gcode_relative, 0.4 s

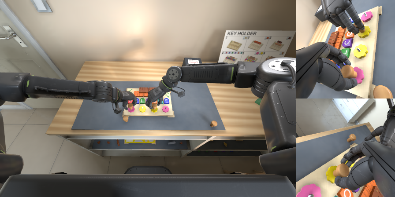R 444 -35 69, 0 -1 -100, -35 94 -1, 29, tips 13 19 104, 20 60 105, 5 60 105, -9 34 53, -18 34 48. L 442 95 67, -2 2 -100, -68 74 3, 28, tips 13 -18 105, 20 -58 105, 4 -60 106, -9 -35 47, -18 -36 43. Base. Head 0 54. Camera 127 0 569, 59 0 -81, 0 -100 0

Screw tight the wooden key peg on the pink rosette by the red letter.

T1 G91 G1 X-0.2 Y0.3 Z0.6 A0.4 B0.2 C28.2 S28.7
T1 M100 (ring) 0.1 -0.4 2.0
T1 M100 (little) -0.8 0.0 1.1
T2 G91 G1 X0.0 Y0.4 Z0.4 A-0.2 B-0.2 C28.0 S27.7
T2 M100 (middle) -0.3 -1.0 -0.7
